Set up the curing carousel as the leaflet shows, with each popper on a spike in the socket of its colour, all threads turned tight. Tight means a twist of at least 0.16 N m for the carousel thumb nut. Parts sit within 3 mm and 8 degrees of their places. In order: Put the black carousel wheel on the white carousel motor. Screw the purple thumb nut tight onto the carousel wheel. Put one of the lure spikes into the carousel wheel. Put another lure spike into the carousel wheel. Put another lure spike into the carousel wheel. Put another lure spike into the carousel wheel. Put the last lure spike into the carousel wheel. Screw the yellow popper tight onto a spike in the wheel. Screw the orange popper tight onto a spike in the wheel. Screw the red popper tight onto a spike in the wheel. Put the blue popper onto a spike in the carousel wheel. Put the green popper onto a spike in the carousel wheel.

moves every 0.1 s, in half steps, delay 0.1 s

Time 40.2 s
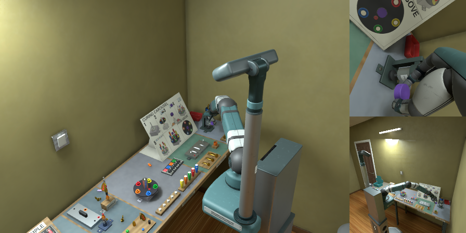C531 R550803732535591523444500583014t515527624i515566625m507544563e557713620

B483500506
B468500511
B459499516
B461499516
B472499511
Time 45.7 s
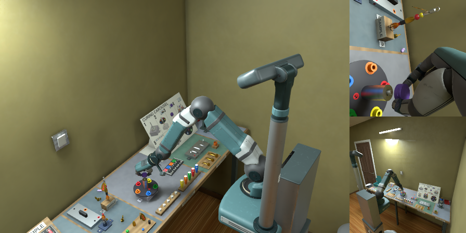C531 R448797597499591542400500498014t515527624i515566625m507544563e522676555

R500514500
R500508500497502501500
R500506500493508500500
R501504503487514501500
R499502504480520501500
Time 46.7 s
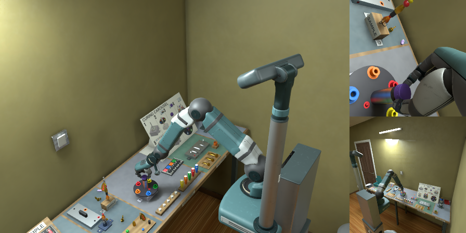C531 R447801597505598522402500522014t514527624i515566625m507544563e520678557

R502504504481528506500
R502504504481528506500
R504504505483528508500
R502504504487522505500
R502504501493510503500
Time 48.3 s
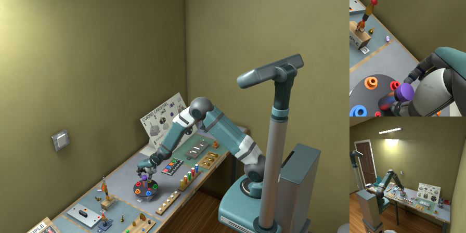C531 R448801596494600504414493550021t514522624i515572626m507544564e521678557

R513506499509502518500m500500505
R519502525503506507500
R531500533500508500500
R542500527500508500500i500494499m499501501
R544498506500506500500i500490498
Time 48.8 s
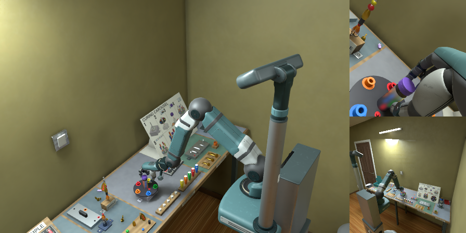C531 R451802596478597513417474549027t515521624i515581626m507543573e521679559

R533500487i501489498m500500501
R512500472498496499500i501490499
R490500464500492500500
R471500468500490500500
R456502475501492498500i501502501
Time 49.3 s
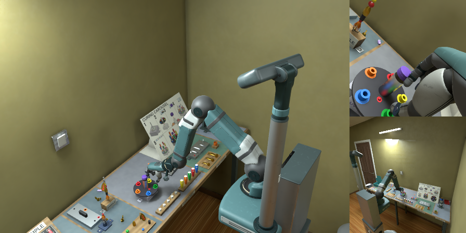C531 R458802592477596513417474550020t515521624i515567624m506543574e522677558

R456502494498494499500i500506501
R467502513i500508502
R490500529500504500500i499508501
R510498538500508500500i499509501
R528500536500510500500i498506500
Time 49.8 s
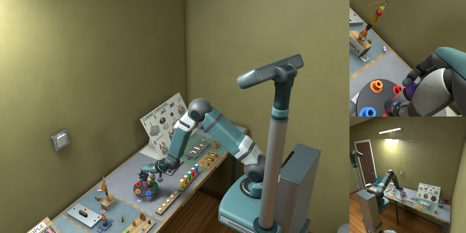C531 R449802592477597513416474547022t515521624i517571625m506543574e520679557

R544498528500508500500i498499500
R545496509500506500500i498493500
R534498489500502500500i499490500
R514502473500496500500i500490499
R492500466500492500500i501492499
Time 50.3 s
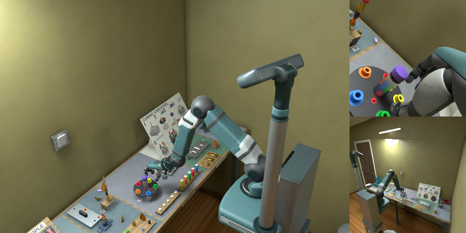C531 R458802596478597514418474552025t515520624i514578626m506543574e523677560

R469500464500490500500
R453502470500490500500
R455502491i500506501
R467502513i500508502
R490500529500504500500i500508501
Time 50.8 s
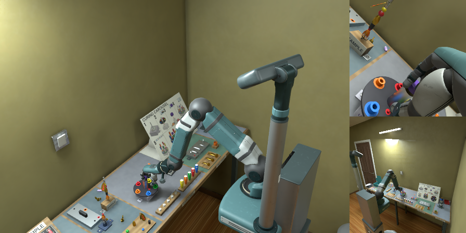C531 R452802589477596513415474546020t515520624i515566624m507543574e520678556

R510500538500508500500i499509501
R529500539500510500500i498506500
R543498529500510500500i498499500
R545498509i498493500
R535500488i499491500
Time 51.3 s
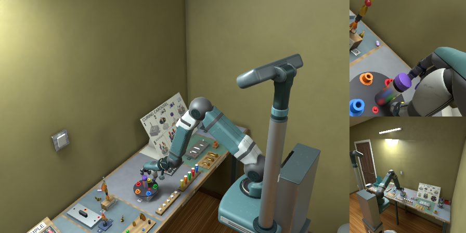C531 R454802597478596514418474551027t515521624i515582626m506543574e521679560

R512500472498496499500i500492499
R490500464498492499500i501493499
R470500465500490500500
R454502471500490500500i501501500
R454502493i500506501
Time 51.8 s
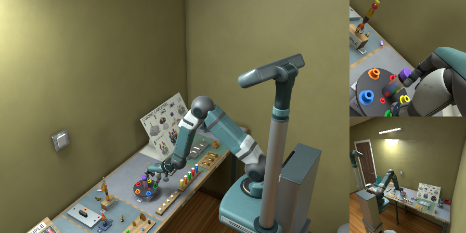C531 R456802591477597513417474549019t515520624i515566624m507543574e522677557

R465502515i500508501
R488500528500504500500i499508501
R508500537500508500500i499509501
R529500539500510500500i498506501
R544498531500508500500
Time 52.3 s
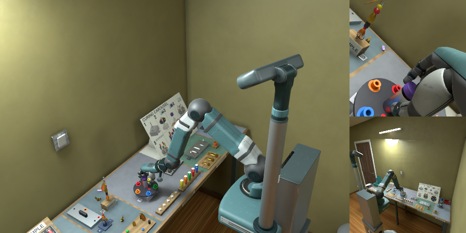C531 R450803593478597513416474548025t515521624i517577626m506543574e520679558

R545498509500506500500i498493500
R532500488500502500500i499491500
R511502474500496500500i501491499
R492500466500492500500i501492499
R470500462500490500500i502494499
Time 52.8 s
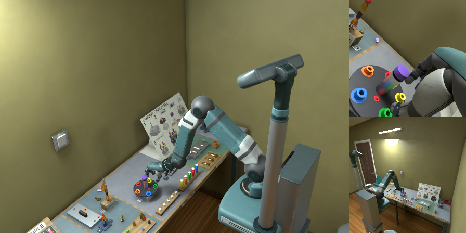C531 R458802595478596514418474551024t515520624i513575626m506543574e523677559

R451502469501490498500i501499500
R454502490i500506501
R466502511i500508502
R482500512i499508501
Ri499507501
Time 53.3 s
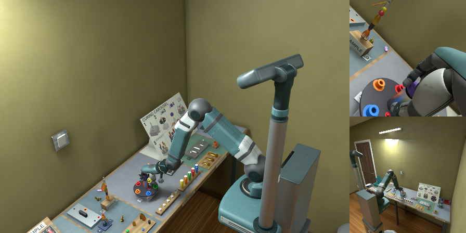C531 R450803590477597513415474546020t515521624i516567624m506543574e519679557

hold
Ri500501500
R502500504i500499500
R508500520500504500500
R518500534500508500500
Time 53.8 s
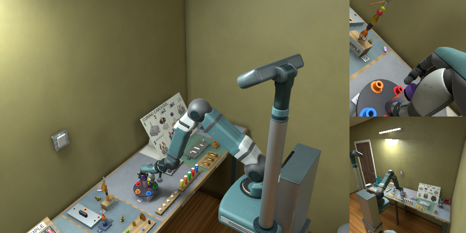C531 R449803591477597513415474546024t515521624i515575626m506543574e519679557

R537500535500510500500
R553500522500510500500i499494499
R549500500i500490499
R532500478500500500500i501489499
R504500469500496500500
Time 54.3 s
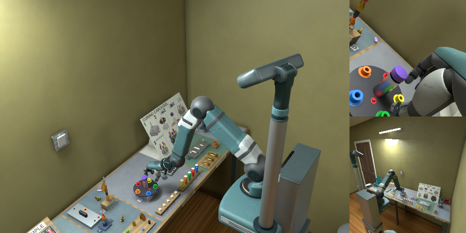C531 R457803597478597514418474552025t515520624i514577626m506543574e522678560

R481500468500492500500i499500500
R463500472500490500500i500503500
R451500483500492500500i500506501
R451502501i500509501
R466502521i499511501
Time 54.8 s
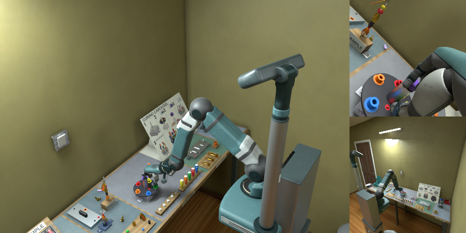C531 R453803589477597513415474546019t515521624i516566624m506543574e520678556

R497500532500504500500
R520498535500508500500i500500501
R538500529500510500500i500497500
R551500518500508500500i500493500
R549500500i500490499
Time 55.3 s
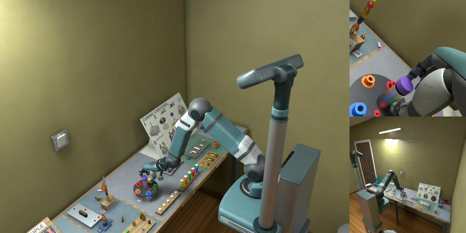C531 R452803596478597514417474550027t515521624i515581626m506543574e521679559

R534500479i501489499
R505500467500496500500i500493499
R480500465500492500500i500499500
R460500473500490500500i500503500
R451500483500492500500i500506501
